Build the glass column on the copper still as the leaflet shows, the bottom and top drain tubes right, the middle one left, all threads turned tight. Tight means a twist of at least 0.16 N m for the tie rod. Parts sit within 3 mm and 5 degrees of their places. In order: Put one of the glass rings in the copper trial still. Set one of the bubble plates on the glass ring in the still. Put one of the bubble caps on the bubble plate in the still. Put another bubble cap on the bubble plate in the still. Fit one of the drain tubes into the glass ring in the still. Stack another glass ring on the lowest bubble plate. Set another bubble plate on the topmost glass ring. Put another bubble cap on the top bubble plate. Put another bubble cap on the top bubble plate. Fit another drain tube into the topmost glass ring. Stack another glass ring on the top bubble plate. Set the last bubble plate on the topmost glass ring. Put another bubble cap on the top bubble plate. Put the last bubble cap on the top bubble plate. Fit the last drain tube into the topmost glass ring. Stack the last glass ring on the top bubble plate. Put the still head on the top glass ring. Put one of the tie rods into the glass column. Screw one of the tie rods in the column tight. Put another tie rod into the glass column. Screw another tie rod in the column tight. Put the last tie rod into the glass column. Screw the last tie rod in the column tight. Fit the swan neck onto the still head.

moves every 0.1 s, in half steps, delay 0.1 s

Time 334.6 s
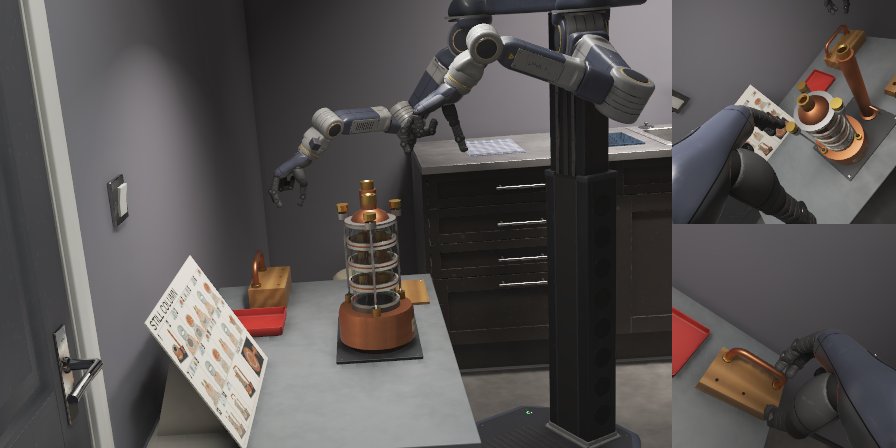C515 R457627800497600500400497506040t515519624i524575626m507575625r490540566l479539559e543586852 L544577681500600500593500463096t515512623i524394624m506394625r490459566l479461560e639557666

R503536503e498538499 L503538503e497538500
R503536503e498538499 L503534503e497538500
R502538501e497538497 L503536503e497538500
R502534501e496536499 L502534501e496536499
R502524501e493534502 L502524501e495530496
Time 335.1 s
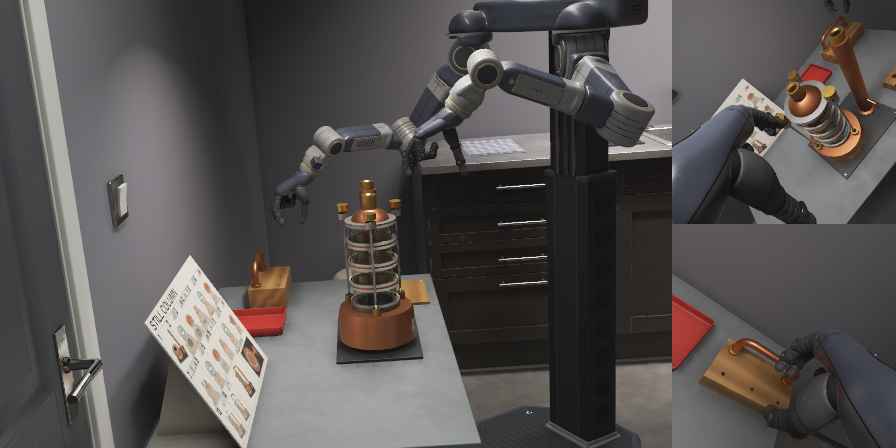C515 R456640800497600500400498506040t515519624i524575626m507575625r490540566l479539559e543597852 L544590681500600500593500463096t515512623i524394624m506394625r490459566l479461560e639568666

L502510501
hold
hold
hold
hold
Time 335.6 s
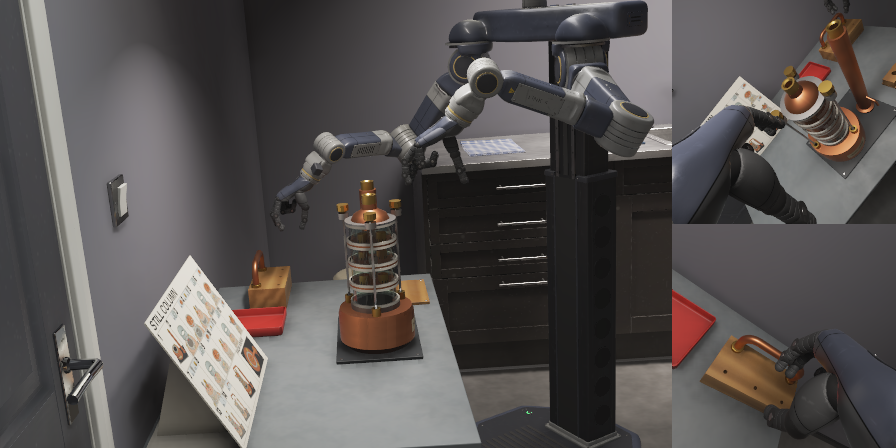C515 R456643800497600500400497506040t515519624i524575626m507575625r490540566l479539559e543602853 L544594681500600500593500463096t515512623i524394624m506394625r490459566l479461560e638572666

R493504502
R481506505
R461512509500498500500
R442520514
R426528516500496503500
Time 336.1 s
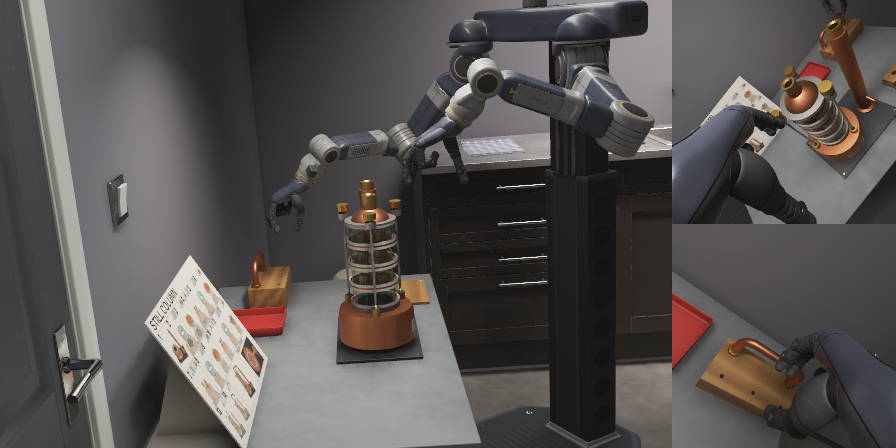C515 R451645801498600500400498505040t515519624i524575626m507575625r490540566l479539559e540600851 L544594681500600500593500463096t515512623i524394624m506394625r490459566l479461560e638572666

R421532520500496503500
R428536518
R443536512499498502500
R468530507500498503500
R491520505
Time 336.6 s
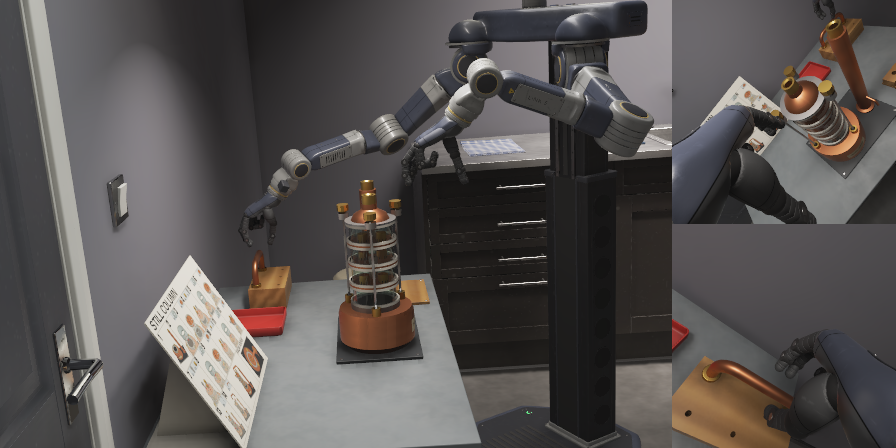C515 R432655805498600500400498502040t515519624i524575626m507575625r490540566l479539559e529591842 L544594681500600500593500463096t515512623i524394624m506394625r490459566l479461560e639572666

R502510504
R503504503
hold
hold
R501504498
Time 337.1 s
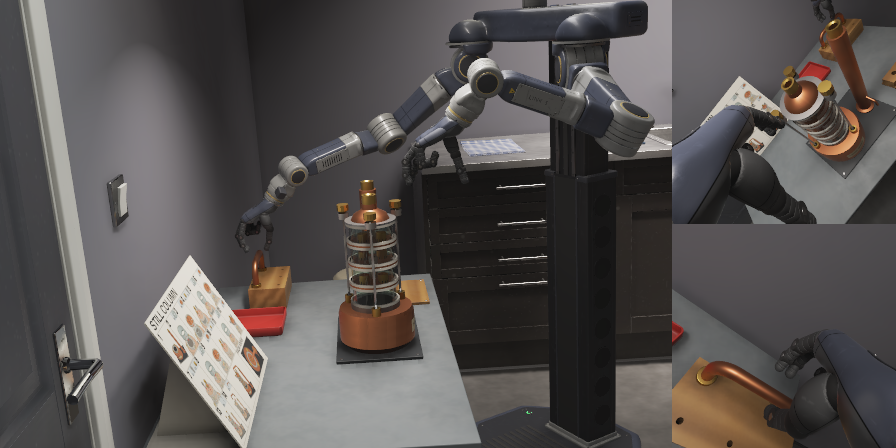C515 R430658806497600500400497502040t515519624i524575626m507575625r490540566l479539559e528591839 L544594681500600500593500463096t515512623i524394624m506394625r490459566l479461560e639572666

R501512498
R502520501
R503524503
R504522501
R504516501
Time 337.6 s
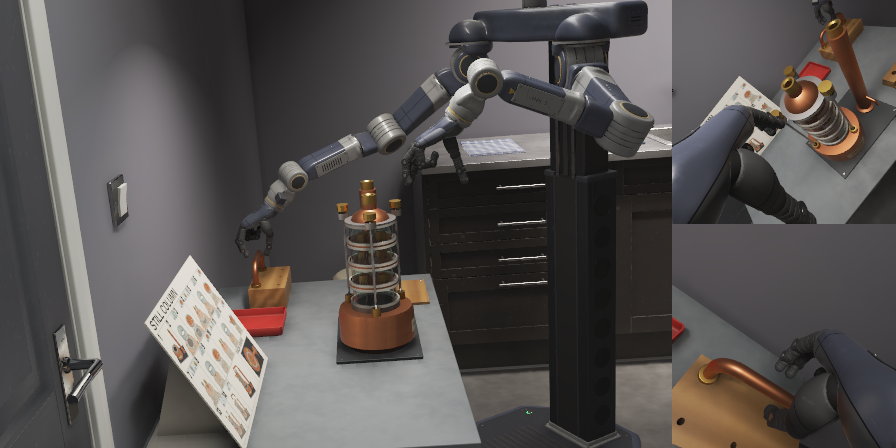C515 R430662806497600500400497502040t515519624i524575626m507575625r490540566l479539559e527591837 L544594681500600500593500463096t515512623i524394624m506394625r490459566l479461560e639572666

hold
hold
Rt500504500i500495500m500496500
R502498501t500512500i500487500m500488500
Ri500487500m500488500
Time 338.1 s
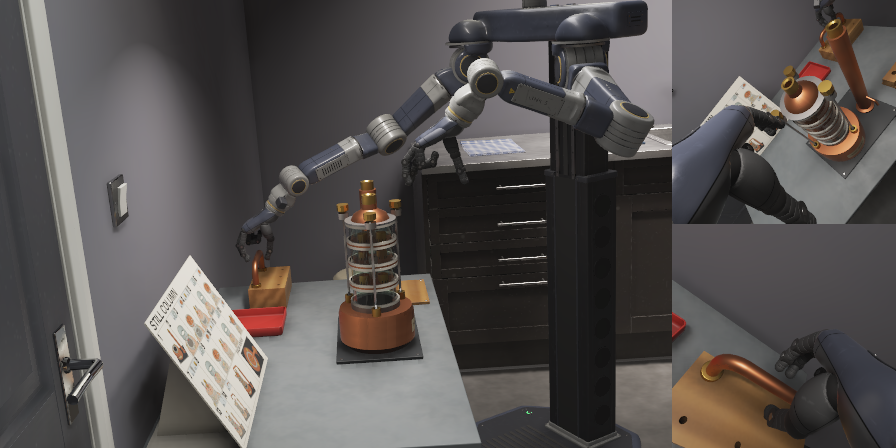C515 R430665806497600500400497502039t515520624i524574626m507574625r490540566l479539559e527591835 L544594681500600500593500463096t515512623i524394624m506394625r490459566l479461560e639572666

Rt500510500i500493499m500488499
Rt500503500i499494499m500494499
Rt500498500i499498500m500499500
Rt501509497i499494499m499496498r500500499l500500499
Rt502522492i498490496m499491495r500500497l500500497
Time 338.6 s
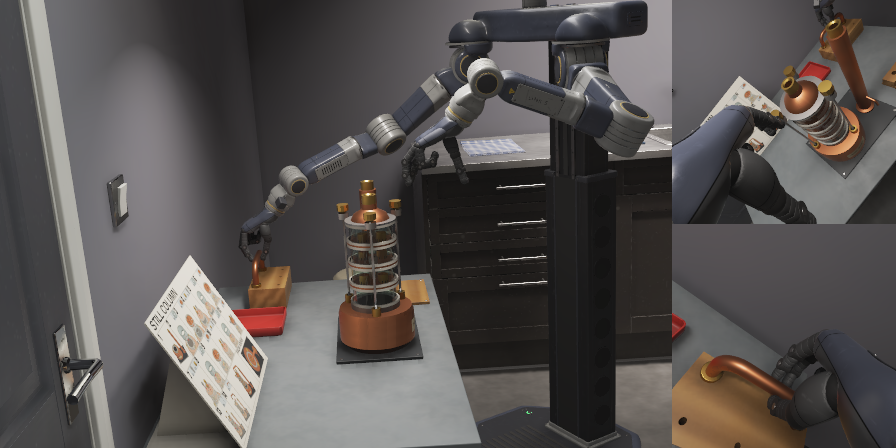C515 R430665806497600500400497502016t515530625i524561625m507561625r490540566l479539559e527591835 L544594681500600500593500463096t515512623i524394624m506394625r490459566l479461560e639572666

R504496501t503529487i498486494m499487493l501500497
R504486501t503527488i498486494r500500497
R503468500t503527488i498485494m499487494r500500497l501501498
R507442498t503527489l500500498e501494530
R514418496r500500497l500500498e501492540
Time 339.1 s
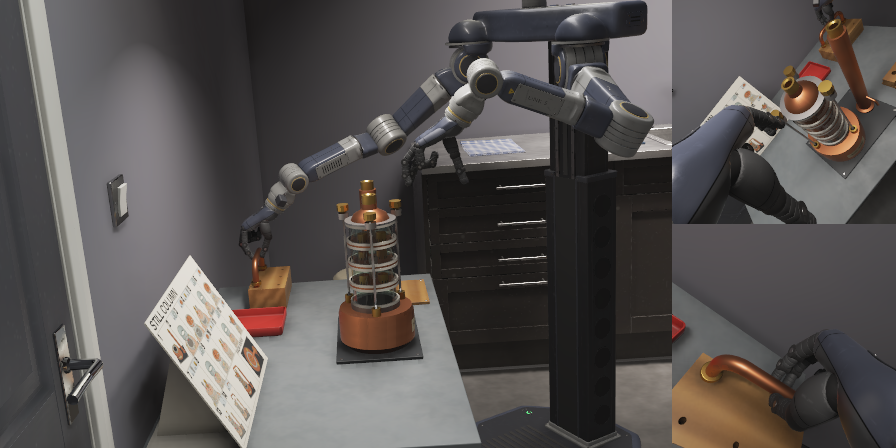C515 R430663806497600500400497502012t515533623i524560625m506560624r490540563l479540556e528591837 L544594681500600500593500463096t515512623i524394624m506394625r490459566l479461560e639572666

R526406488r500500497l500500498
R539406478
R554412470r500501498l500501498
R562418463
R569428459e507502514
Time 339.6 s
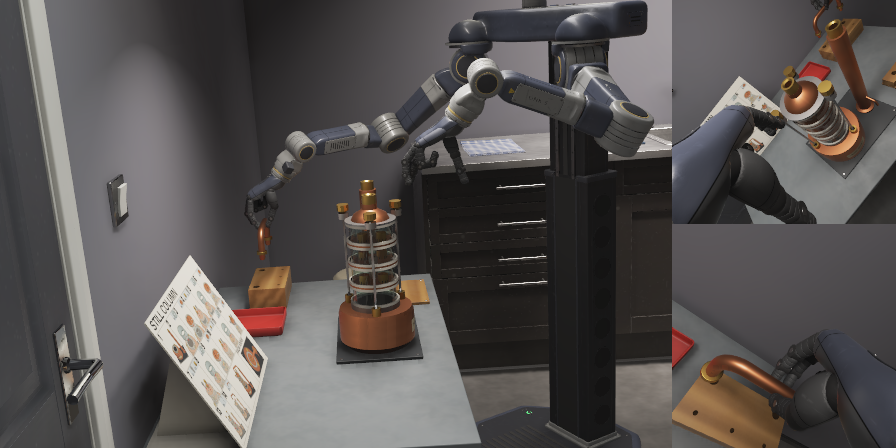C515 R438638801496600500400496502012t515533623i524560625m506560624r490540558l479540553e531592848 L544594681500600500593500463096t515512623i524394624m506394625r490459566l479461560e639572666

R576436457r500501499l500501499e504500508
R580442455e503502500
R581444450e498502490
R579446446t502527489r499501499e491498482
R577446442e487494476
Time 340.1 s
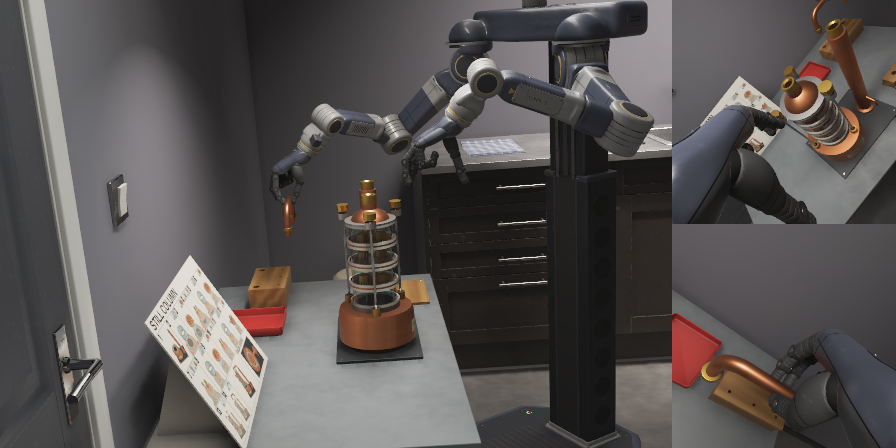C515 R456623790496600500400496502012t515533623i524560625m506560624r490541557l478542551e533593850 L544594681500600500593500463096t515512623i524394624m506394625r490459566l479461560e639572666

R574446440e480488468
R571446437e475484458
R568444434e472478450
R565444432e469474440
R562446429e471470432
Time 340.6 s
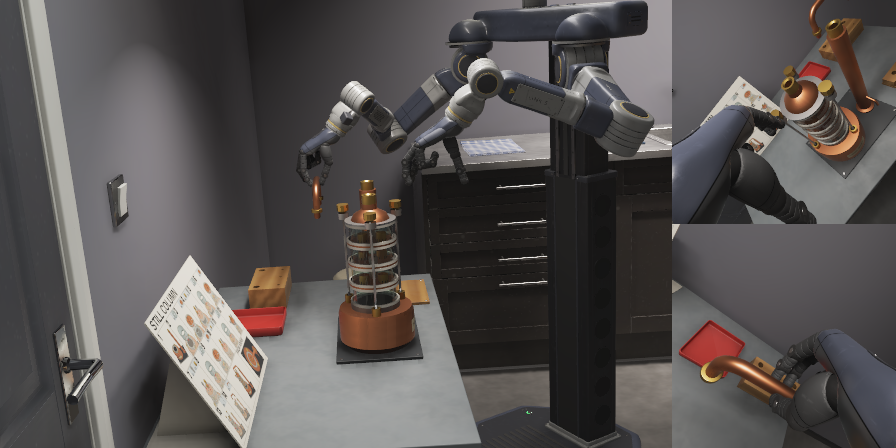C515 R478607772496600500400496502012t515533623i524560625m506560624r490542556l478542551e528590840 L544594681500600500593500463096t515512623i524394624m506394625r490459566l479461560e639572666

R559446427e474466426
R556446424e477460418
R552448423e483458415
R550448422e490454413
R547448422e488434422
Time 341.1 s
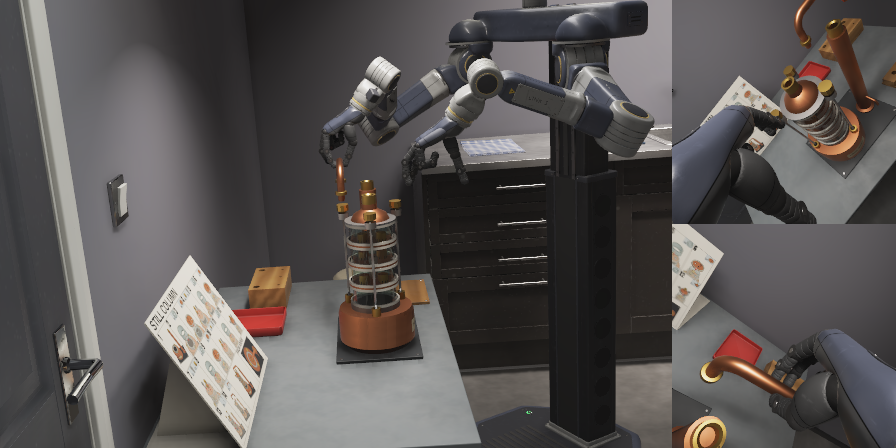C515 R494592751496600500400496502012t515533623i524560625m506560624r490542556l478542551e521580819 L544594681500600500593500463096t515512623i524394624m506394625r490459566l479461560e639572666

R546450421e487416432
R546456424e497418432
R543468434e509446440
R532482449e516474450
R519498471e512492471
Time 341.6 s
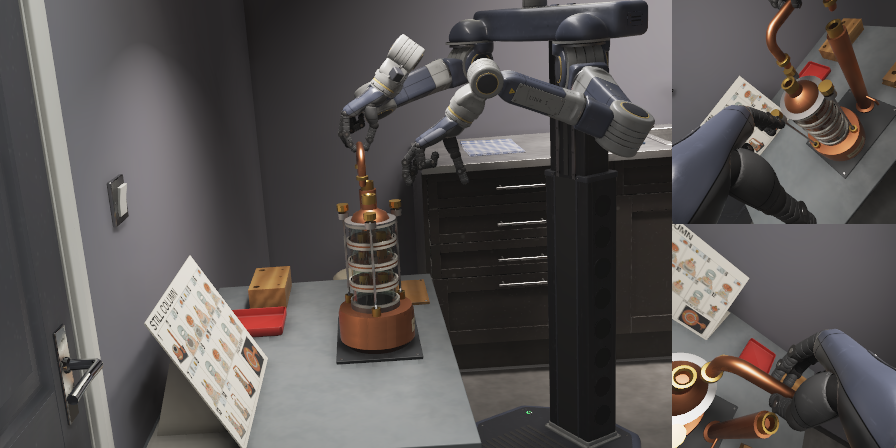C515 R505581731496600501400496502012t515533623i524560625m506560624r490542556l478542551e520561799 L544594681500600500593500463096t515512623i524394624m506394625r490459566l479461560e639572666

R508510491e505502491
R502508501
hold
R502498504
hold
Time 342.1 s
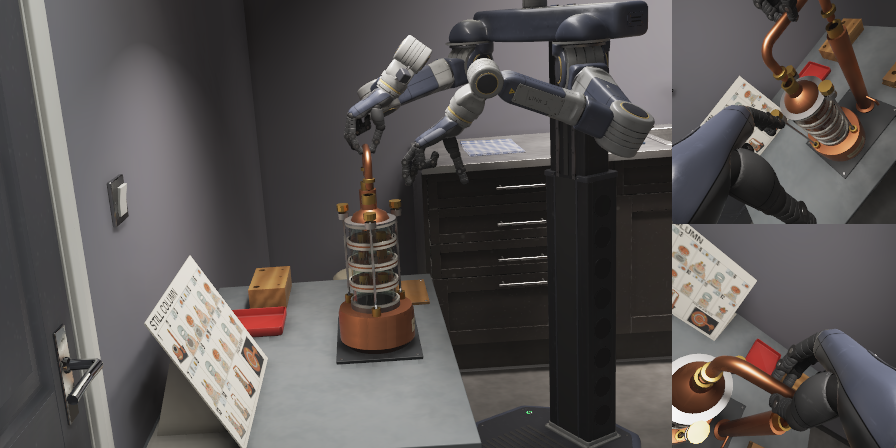C515 R509582725497600500400497502012t515533623i524560625m506560624r490542556l478542551e522561795 L544594681500600500593500463096t515512623i524394624m506394625r490459566l479461560e638572666

hold
hold
hold
R499496507
hold
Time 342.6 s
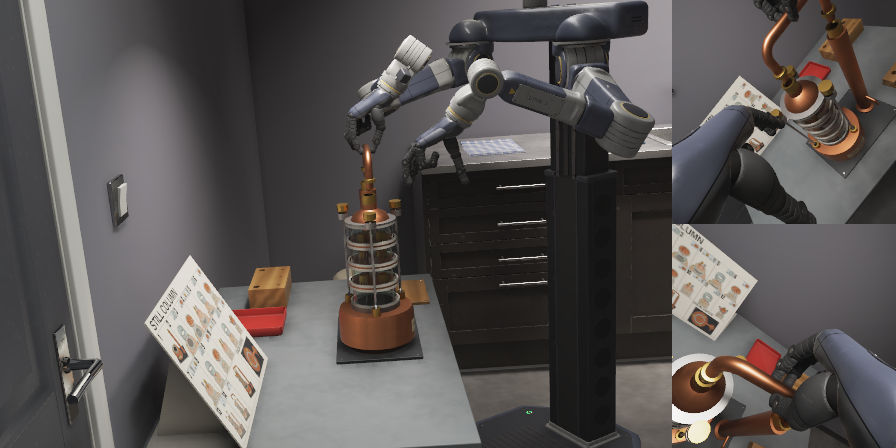C515 R509582724497600500400497502012t515533623i524560625m506560624r490542556l478542551e522561795 L544594681500600500593500463096t515512623i524394624m506394625r490459566l479461560e639572666

hold
hold
R500504500498502499500
R498510499500504497500
R499518502500504497500
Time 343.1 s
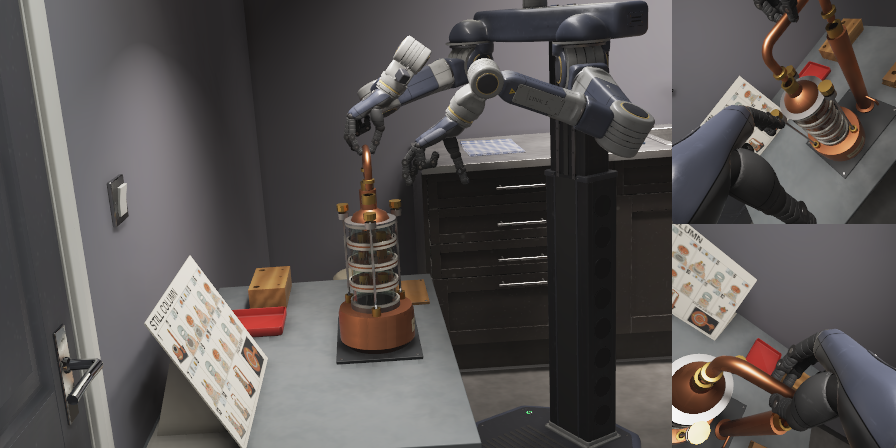C515 R509583724497600500400497503012t515533623i524560625m506560624r490542556l478542551e522561795 L544594681500600500593500463096t515512623i524394624m506394625r490459566l479461560e639572666

R500524503
R500522503
R502516504
R502508504
hold
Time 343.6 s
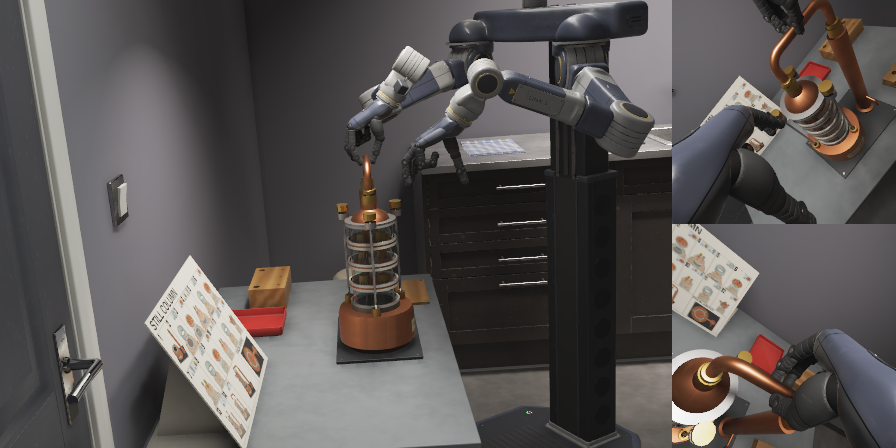C515 R508588724498600500400498504012t515533623i524560625m506560624r490542556l478542551e523565795 L544594681500600500593500463096t515512623i524394624m506394625r490459566l479461560e639572666

hold
R502498504t502521492i498488496m500490496r500501499
Rt501507498i499496499m500497499r500501500
Rt500499500i500501500m500501500r500499500
Rt500498500i500502500m500502500r500499500
Rt500497500i500503500m500503500
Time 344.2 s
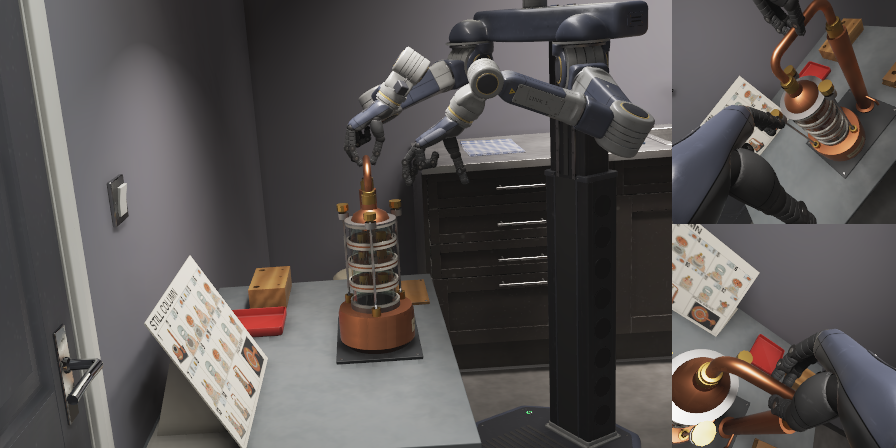C515 R508588724498600500400498504016t515531624i524561625m506561625r490542556l478542551e523565795 L544594681500600500593500463096t515512623i524394624m506394625r490459566l479461560e639572666

Rt500497500i500504500m500504500
R500500503t500496500i500505500m500505500r500499502l501498502
R500500503r500499506l501497503
Rr500499505l500498505
Rt500499501
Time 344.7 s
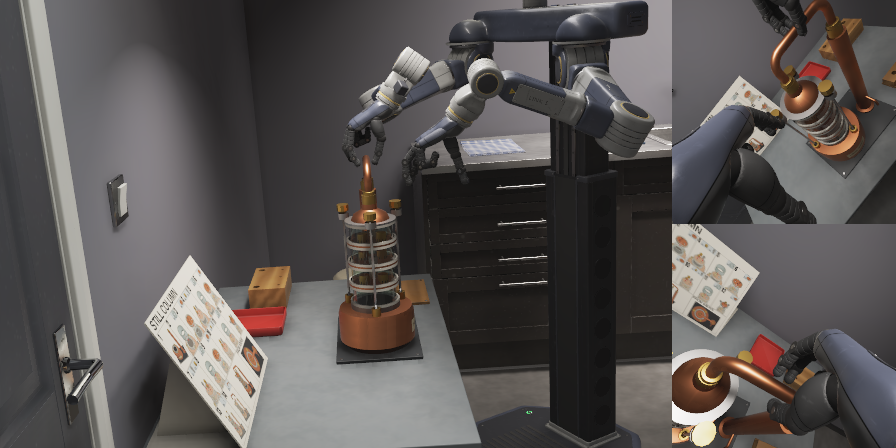C515 R508588724498600500400498504026t515527624i524567625m506567625r490540560l479539554e523565795 L544594681500600500593500463096t515512623i524394624m506394625r490459566l479461560e639572666

Rr500500502l501500503
Rr500500502l501500502
R502496504r500500502
R502486504r500500502l500500502
R500474506r500500502
R497462513500496500500r500500502
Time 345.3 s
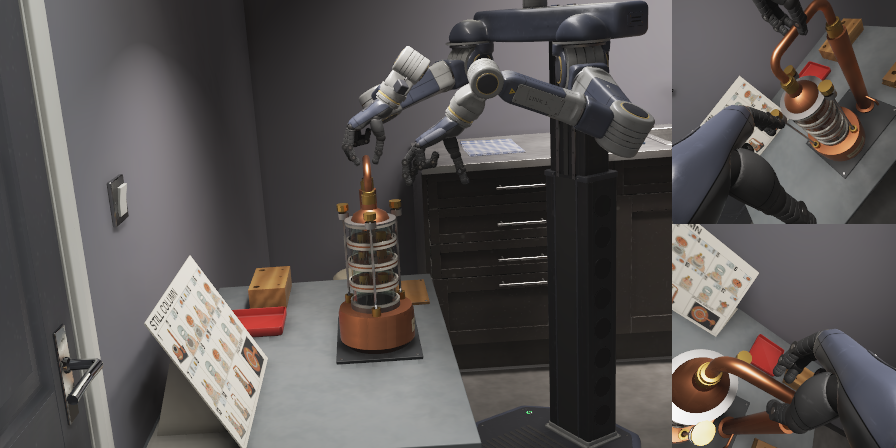C515 R508587724498600500400498504027t515526625i524567625m506568625r490540564l479539558e523564795 L544594681500600500593500463096t515512623i524394624m506394625r490459566l479461560e639572666

R492456528500490500500
R485462555500480500500e471486559
R477474577500470500500e460480597
R474488590500466500500e462478623
R473500595501464498500e476492628
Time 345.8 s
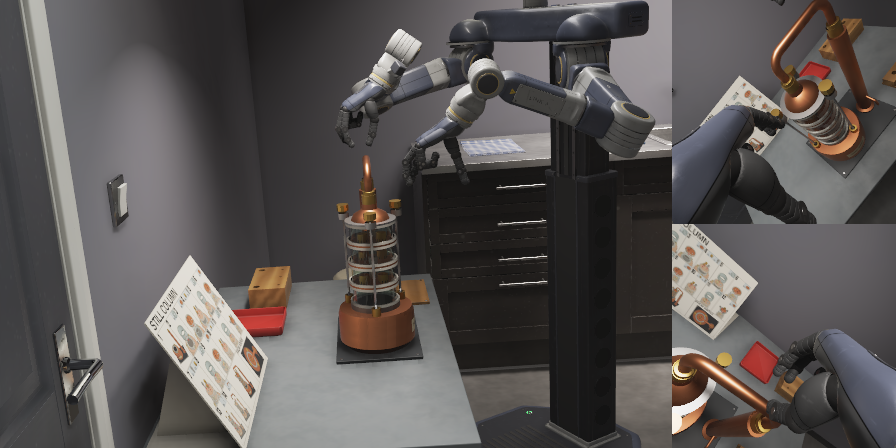C515 R505578735498600500401498489027t515526625i524567625m506568625r490540566l479539559e517560808 L544594680500600500593500463096t515512623i524394624m506394625r490459566l479461560e639572666

R472506592501464498500e493516620
R474510590500464497500e509532617
R475514589500464497500e521538615
R474518590500466500500e532540611
R474524590500466500500e543544604
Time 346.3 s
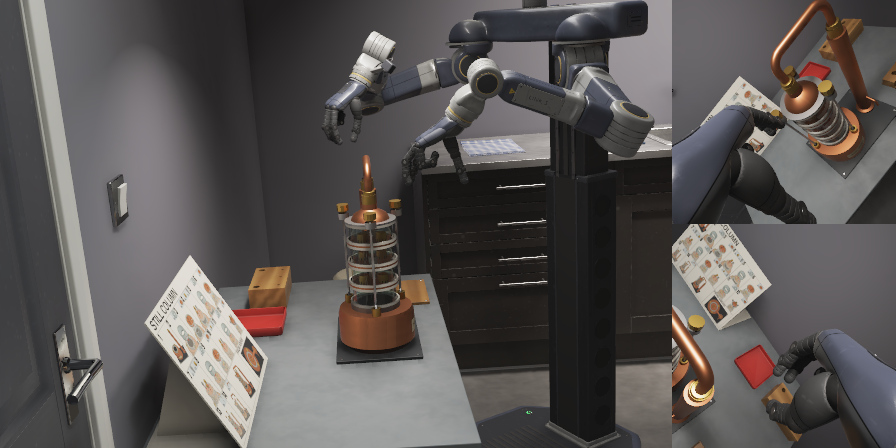C515 R497580760499600500410499456027t515526625i524567625m506568625r490540566l479539559e516564842 L544594681500600500593500463096t515512623i524394624m506394625r490459566l479461560e639572666

R474534587500466497500e553556583
R479546571501472498500e554562561
R484554550500478500500e549552541
R494546526500488500500
R499530510
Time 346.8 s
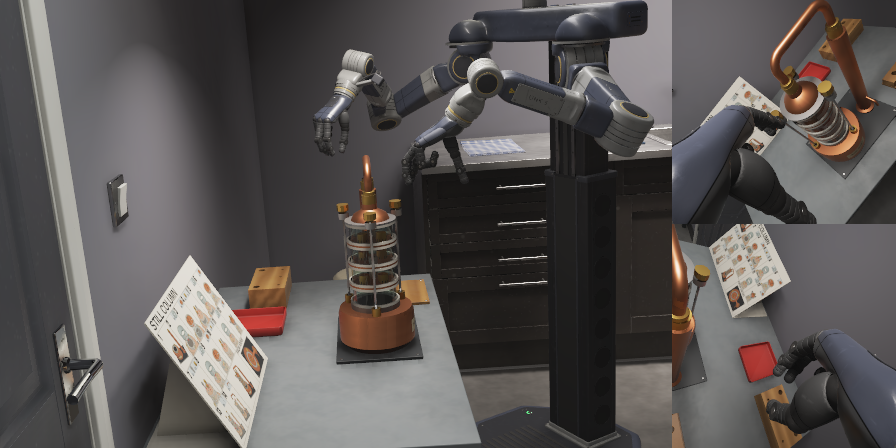C515 R490591781500600499426500432027t515526625i524567625m506568625r490540566l479539559e529579864 L544594681500600500593500463096t515512623i524394624m506394625r490459566l479461560e639572666

R502514501
hold
hold
hold
hold
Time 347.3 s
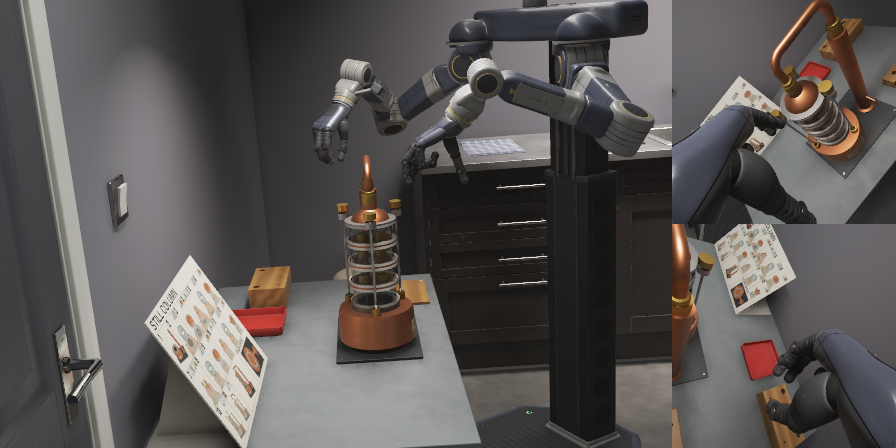C515 R490595782500600500427500432027t515526625i524567625m506568625r490540566l479539559e532582865 L544594681500600500593500463096t515512623i524394624m506394625r490459566l479461560e639572666

hold
hold
hold
hold
hold
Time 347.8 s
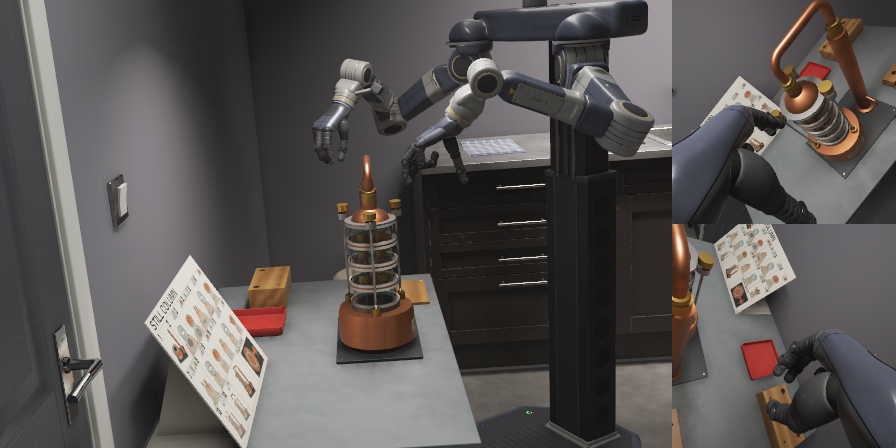C515 R490595782500600500427500432027t515526625i524567625m506568625r490540566l479539559e532582865 L544594681500600500593500463096t515512623i524394624m506394625r490459566l479461560e639572666

done
